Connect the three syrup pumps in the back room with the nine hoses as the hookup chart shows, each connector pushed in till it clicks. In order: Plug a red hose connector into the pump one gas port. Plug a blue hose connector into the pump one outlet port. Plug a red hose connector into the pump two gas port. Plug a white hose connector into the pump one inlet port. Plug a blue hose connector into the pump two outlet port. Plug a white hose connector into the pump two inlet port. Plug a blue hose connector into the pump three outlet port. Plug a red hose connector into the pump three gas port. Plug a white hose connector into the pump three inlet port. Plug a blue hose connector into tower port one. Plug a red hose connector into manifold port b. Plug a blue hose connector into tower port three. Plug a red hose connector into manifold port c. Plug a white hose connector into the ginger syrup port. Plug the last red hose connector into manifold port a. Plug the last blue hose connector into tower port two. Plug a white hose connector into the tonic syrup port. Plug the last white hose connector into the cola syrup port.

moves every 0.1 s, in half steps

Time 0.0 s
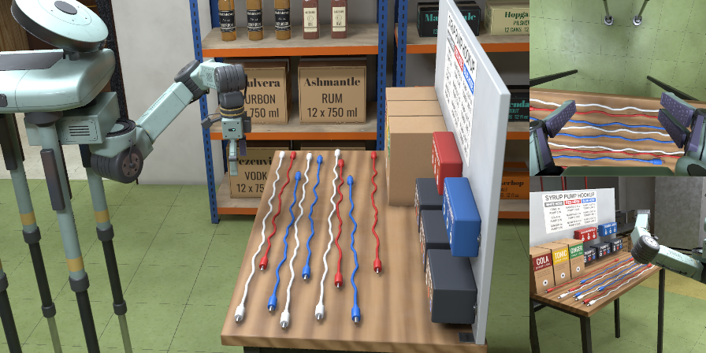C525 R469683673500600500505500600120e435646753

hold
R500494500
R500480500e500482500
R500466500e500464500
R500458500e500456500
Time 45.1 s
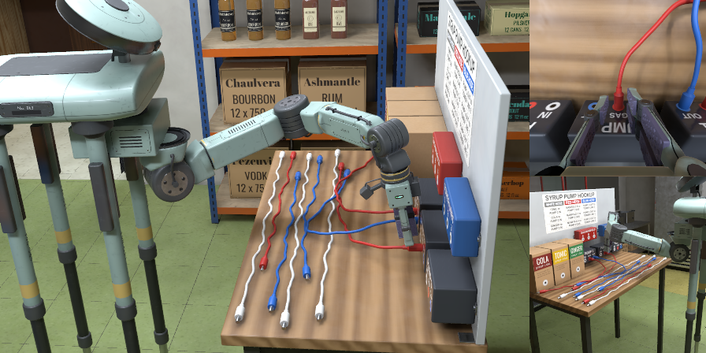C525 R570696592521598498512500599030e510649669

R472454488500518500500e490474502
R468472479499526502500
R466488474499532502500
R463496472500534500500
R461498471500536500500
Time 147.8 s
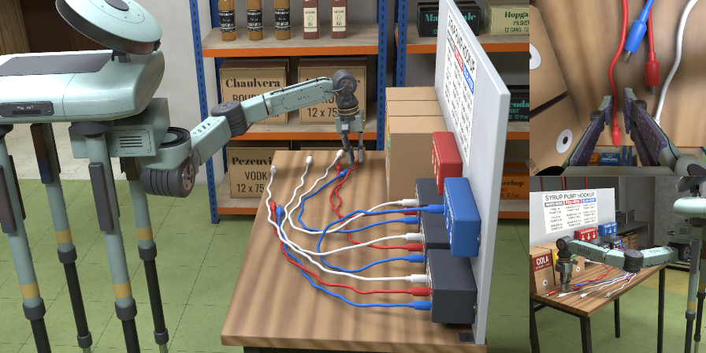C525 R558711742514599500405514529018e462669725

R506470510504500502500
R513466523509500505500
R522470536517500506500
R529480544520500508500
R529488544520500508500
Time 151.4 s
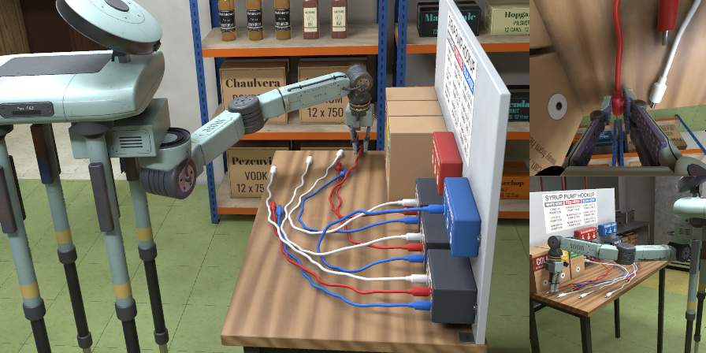C525 R564709757506598520403500526017e475664718

R488414485500514500500
R483404471500518500500e478450502
R481406454500524500500e472450506
R480422434500528500500e466462509
R478442417499530502500e465474511
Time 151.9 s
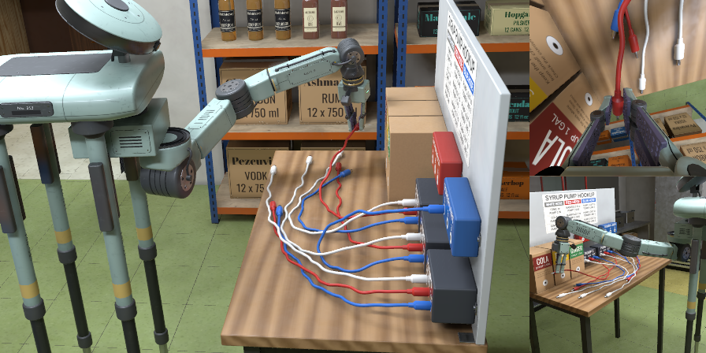C525 R559684744511597520412501547017e468652720

R478456403499532502500e465482511
R477464396500532500500e468486510
R479470397500532500500e477488506
R480470395499532502500e486488502
R480468395499532502500e494490499
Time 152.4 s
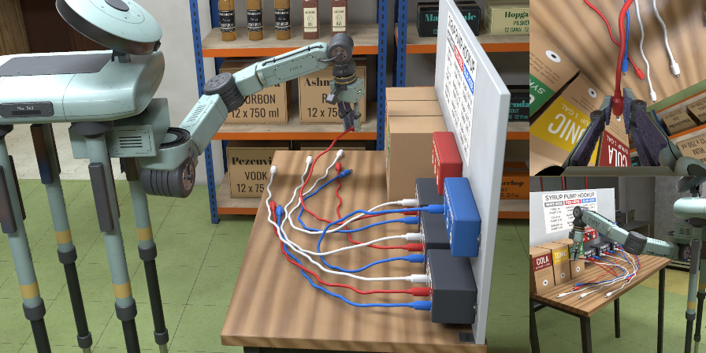C525 R553675716516597517430499571017e460648722

R478468394500532500500e495486497
R477468391498534499500e500488496
R477468391497534501500e508490493
R479468392499534502500e514486489
R479470397500532500500e515484488
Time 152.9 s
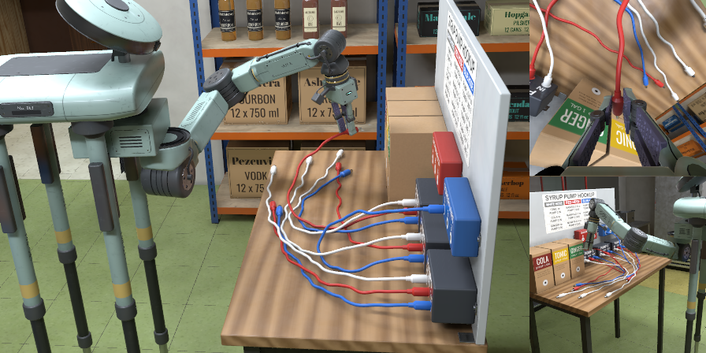C525 R546666688522597512455499589017e460644720

R479468392498534499500e519484485
R479468392498534499500e525484482
R479468392498534499500e533482476
R484470392500532500500e537482472
R499478394500532500500e548482464
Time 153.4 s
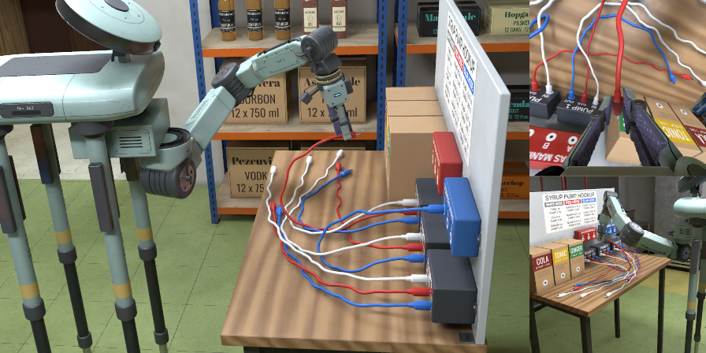C525 R541658659525597505484499599017e467639715

R518488395498530499500e558486458
R546504407498526499500e566494451
R568518420498520499500e570502448
R583528430498516499500e570508444
R587532437498514499500e566512442
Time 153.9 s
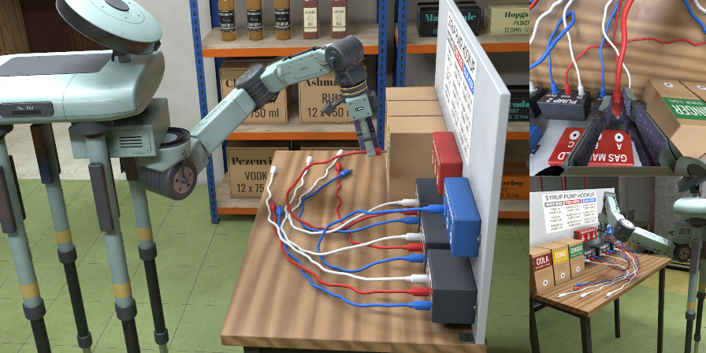C525 R554660638525597500503500600017e485637701

R589532440499512497500e563516440
R588528447499512497500e559514438
R578522459499508497500e546512445
R563514474499504497500e535508455
R545506487
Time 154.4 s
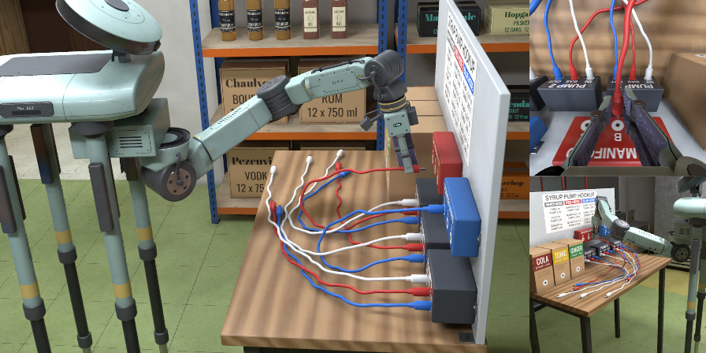C525 R577667625525597497513500599017e499641685

R526502498
R514500503
hold
hold
R500500500
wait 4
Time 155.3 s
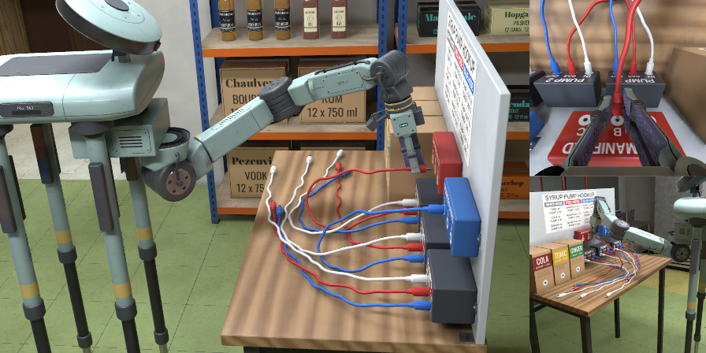C525 R579667625526597497512500599017e501641682

R504500497
R508500497
R510500498
R507500499
R507500499
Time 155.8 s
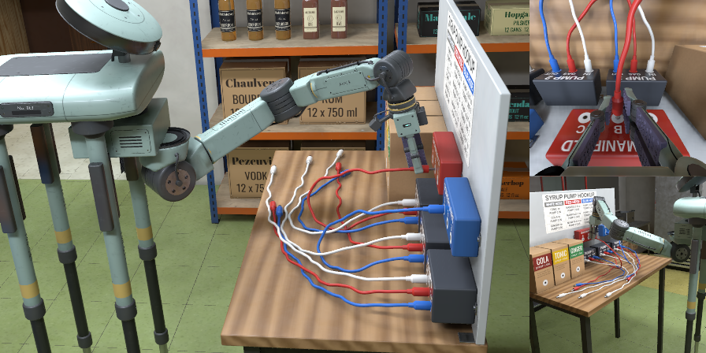C525 R581667624526597497512500599017e502641681

R507500499
hold
R503500499
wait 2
R510500498
R517500498
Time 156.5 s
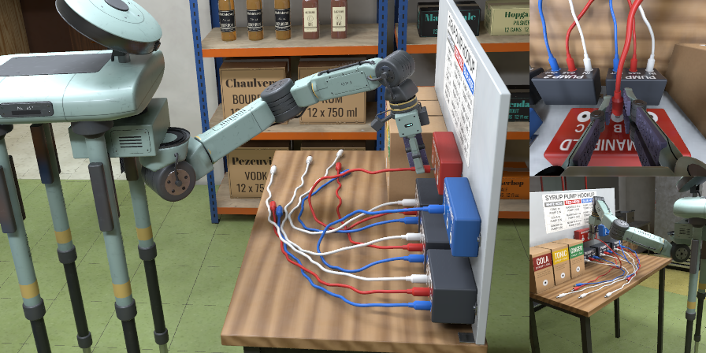C525 R582667624525597497512500599017e502641680

R520500497500500496500
R517502498
R522502498499500493500
R524502497
R522502498499500493500
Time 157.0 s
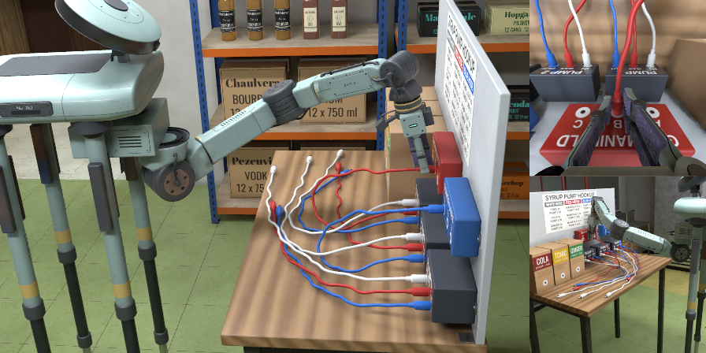C525 R585667624526597497513500599017e503642678

R520502497
hold
hold
R512502499498500495500
R503500499499500497500
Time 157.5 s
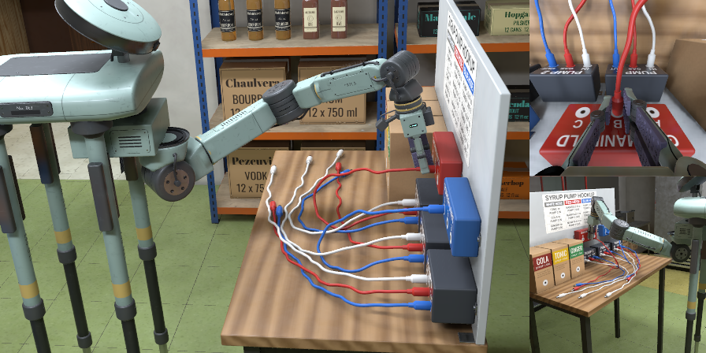C525 R585667624526597497512499599017e504642678

R498500499498500499500
R496500500500500500500
hold
R496500500499500502500
hold
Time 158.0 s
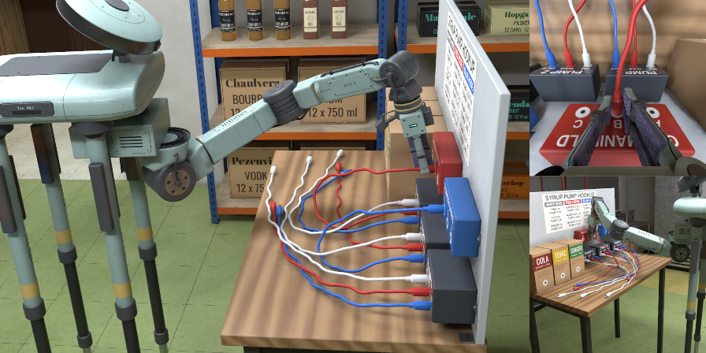C525 R585667624526596497512500599017e503642678

hold
R498500499
R498500499501500503513
R500500500e497492496
hold
hold
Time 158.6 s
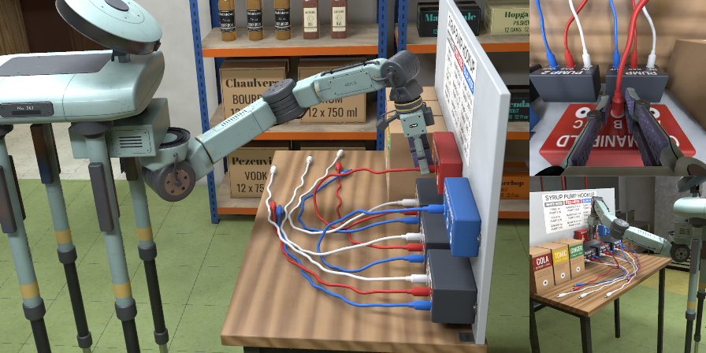C525 R585667624525597497512500599028e503641678

hold
hold
R498496499
R496486500
R493472501
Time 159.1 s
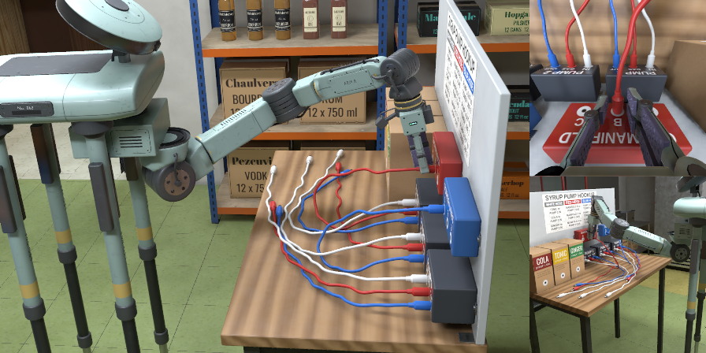C525 R584665624525597497512500599030e503640677

R484454505
R476444512500496500500
R462458534500488500500
R451480556500480500500e461484554
R441498571499476502500e450488571
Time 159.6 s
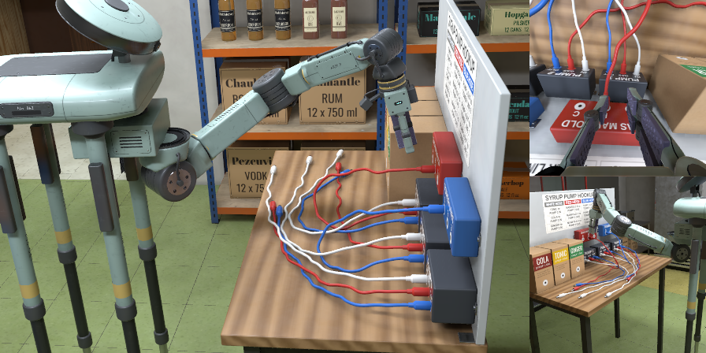C525 R576655631526597499504500600030e497635683

R434504579501474503500
R430504583501472503500
R431506586500470504500
R431506586498470504500
R434510585498470504500e430502561
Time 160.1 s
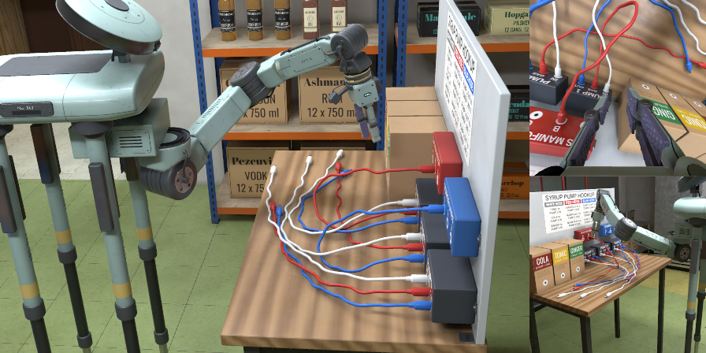C525 R558656653524597505478500598030e481636703

R441516589500472504500
R447522594500472504526
R459534596498472504500
R472542594499474502500e445524541
R484550595501476503500e450524535
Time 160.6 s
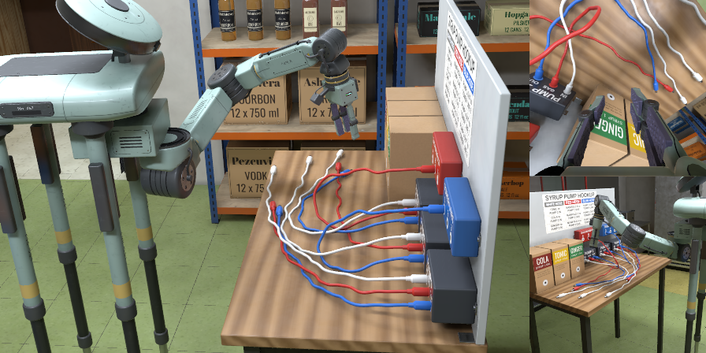C525 R546663678521597510454501589042e464640717

R492554593501478503500e462530530
R499558589499480502500e468534526
R501560589499480502500e470532523
R502558587500480500500
R502562587500480500500
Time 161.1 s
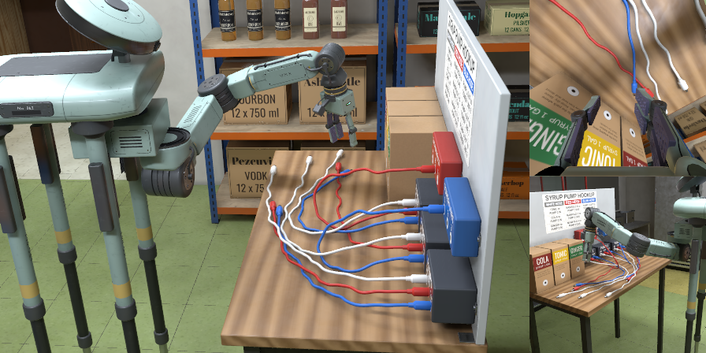C525 R545680705517598513436500577056e455649724

R501570581500484500500
R500574570502486501500e479532514
R502568548502490501500
R501560528
R501542512
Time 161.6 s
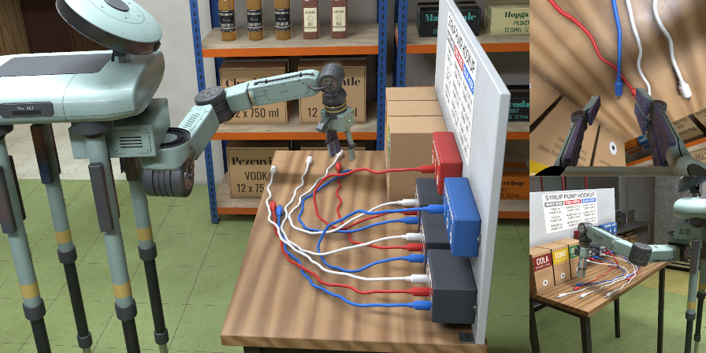C525 R546698719514598515430500571056e451659728

R500524504
R499510502
hold
hold
R500500500
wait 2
R500510500500498500469
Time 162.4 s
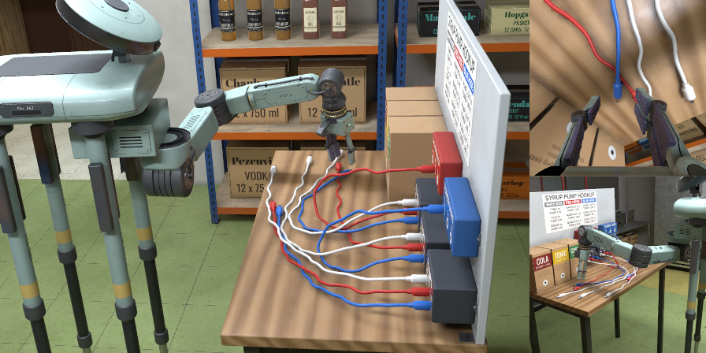C525 R546701719515598515430500571056e451661728

R500520500
R500532500
R500536500
R500532500e496512503
R498526499498502499500e492508503
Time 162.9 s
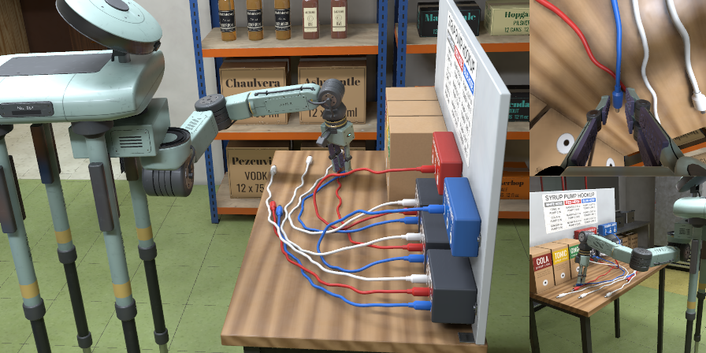C525 R546709719515598515429500571025e450665729

R498518499
R501510498500500500500
R509504491
R515502485
R522500480
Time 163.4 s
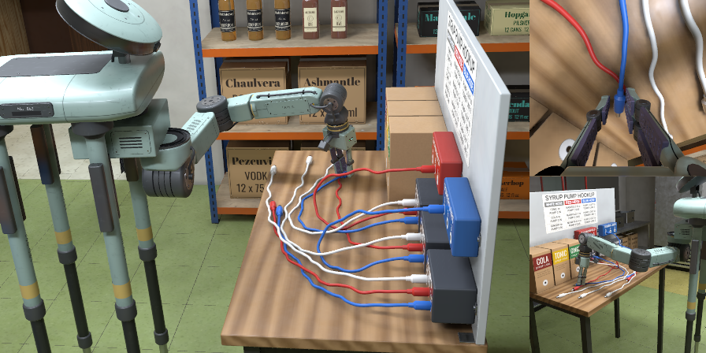C525 R548711717515598515429500571025e451666729

R523500478
R520502479
R515504485
R508508493
R503510499
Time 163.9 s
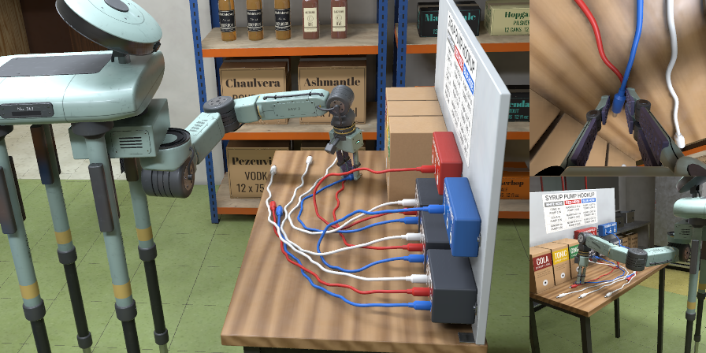C525 R551711713515598515429500571025e456666727

R499510502
hold
R500510500500500500475
hold
hold
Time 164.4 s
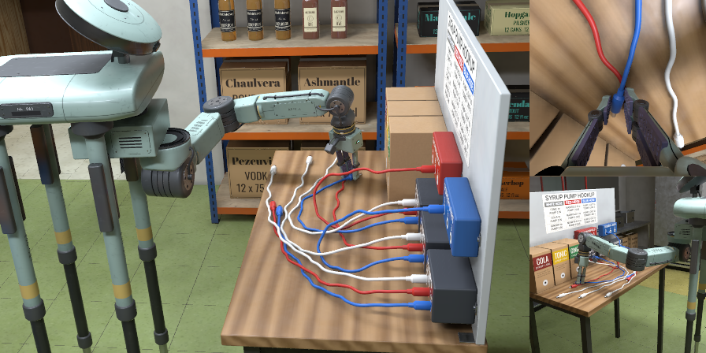C525 R551712713514598515429499571020e456666727

R503510499498500499500
hold
R502510501
hold
hold
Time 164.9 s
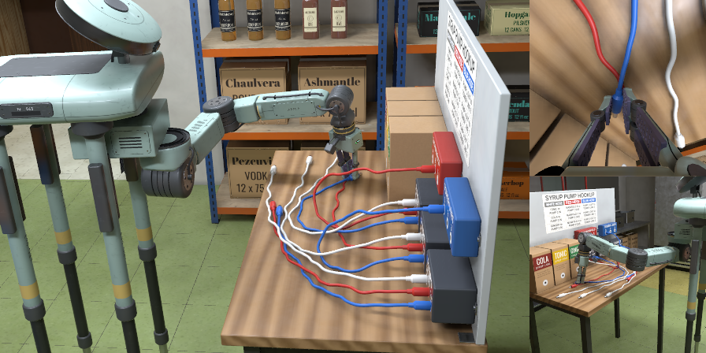C525 R551711713515598515430500571016e456666727

hold
hold
R502500501
R502488501
R510482503500502500500
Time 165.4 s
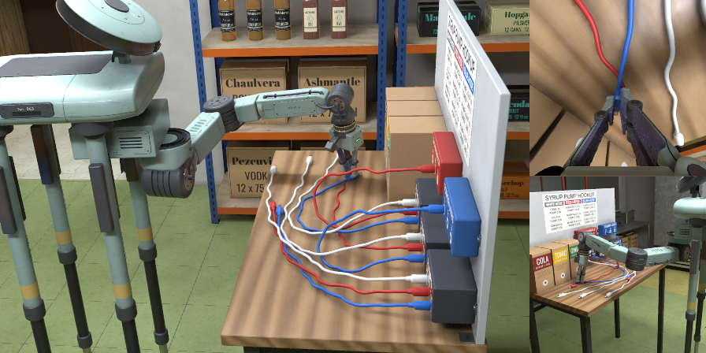C525 R552709713515598515430500571000e456666727

R521482499500504500500e517486493
R529496497500506500500e525492491
R522504498e514496494
Re505502498
hold
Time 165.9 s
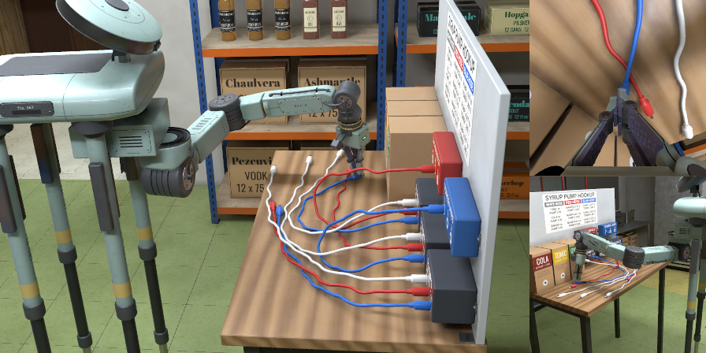C525 R556709713515598514432500573000e461664725

hold
hold
R498488499500500500519
R493476496499502502500
R475478487495506506500
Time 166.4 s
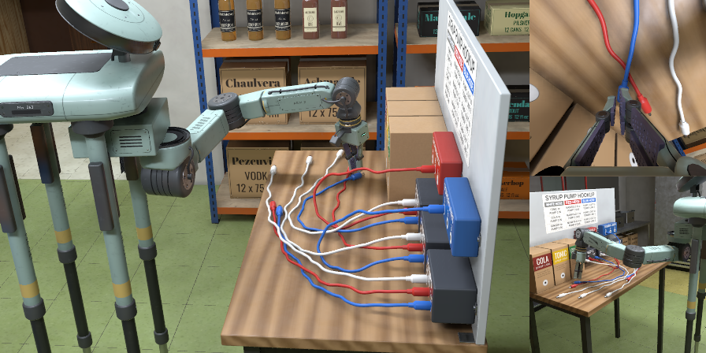C525 R555705712514598513433500574009e460663725

R454490476491510509500
R434496466489514512500e467500512
R424502463487516516500e462500512
R439514471488514514500e472512510
R461528480493508510500e483518507
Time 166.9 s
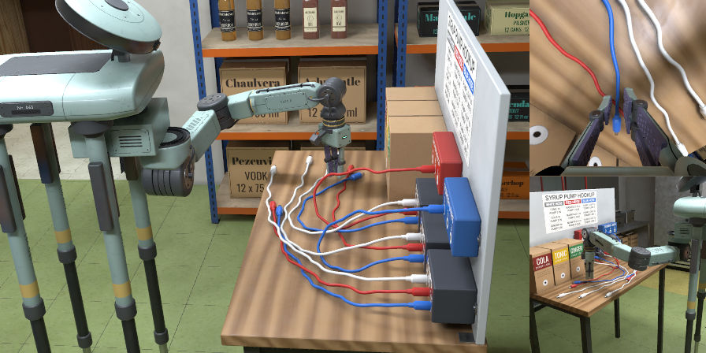C525 R540706704506600503441500581019e452664728

R483536489497504505500
R495536497498502504500
R500526500
R500516500
R500506500
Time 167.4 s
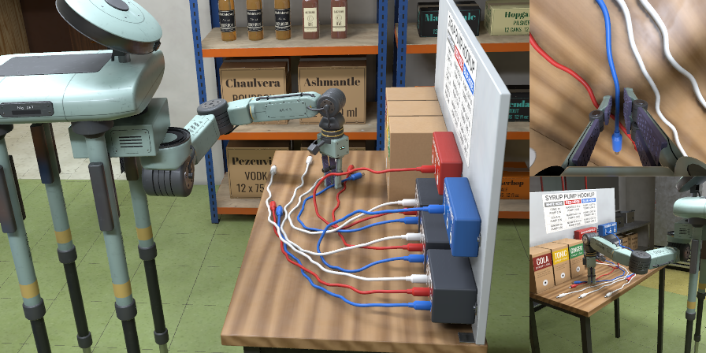C525 R538714703503600502443500582019e451669729

hold
R500500500500500500481
hold
hold
hold
hold
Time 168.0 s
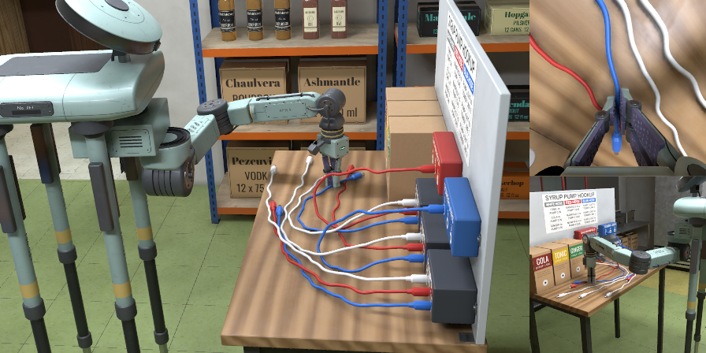C525 R538714703503600502443500582006e451669729

hold
hold
hold
hold
hold
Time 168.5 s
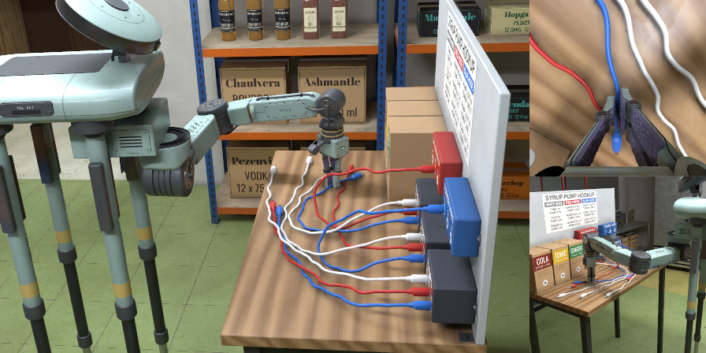C525 R538714703503600502443500582006e451669729

R503488499
R507480499500502500500
R521484495500508500500
R531494491500514500500
R529504492500512500500
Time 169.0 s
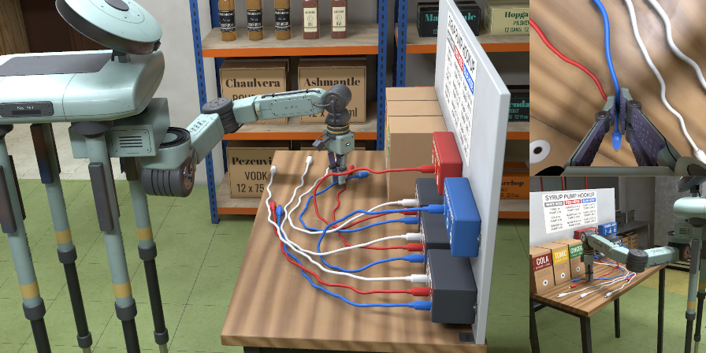C525 R542710702503600501448500585006e455667728

R518508496501506498512
R508506497501502498500
R503502499
hold
R500498500
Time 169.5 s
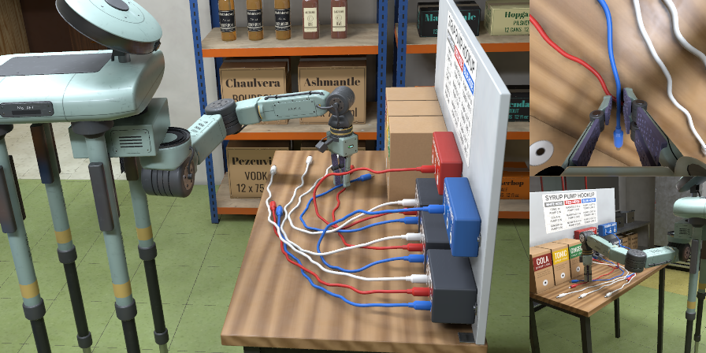C525 R544712701503600502450500587018e458668727

R500488500
R502478501500500500538
R512472506502500496500e506480497
R525470513504500493500e510474494
R540474523507498490500
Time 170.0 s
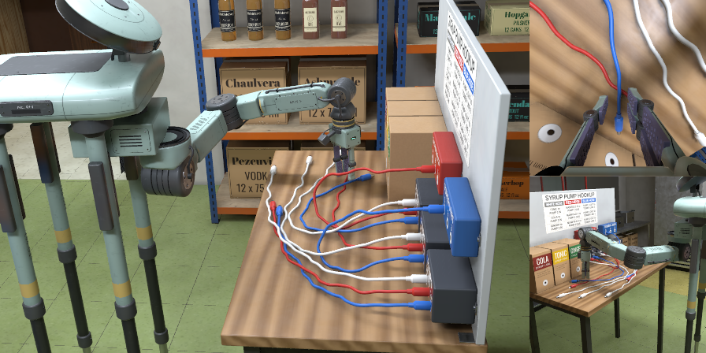C525 R547706703506600503450500587032e459664726

R552482529509498487500
R555488528508498484500
R548490525507498486500
R531494518506500489500
R518498509504500493500
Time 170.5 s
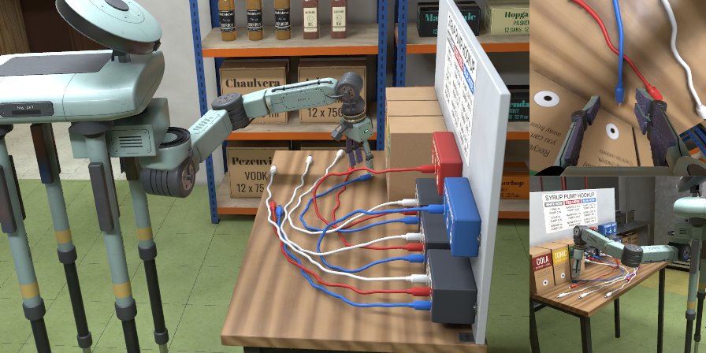C525 R560703710517598510449500586056e463663724

R509498505
hold
hold
hold
R498510504498500504471
R498520504497500505500
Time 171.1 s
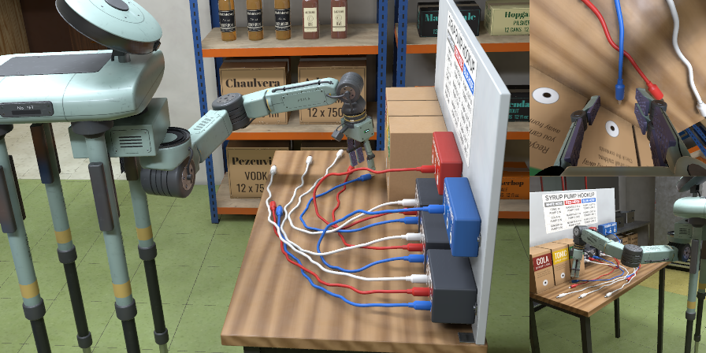C525 R560703710517598510449501586055e464663724

R498530504496502507500
R498536504496502507500e503508499
R499534502e502510501
R499524502e496512503
R500518500
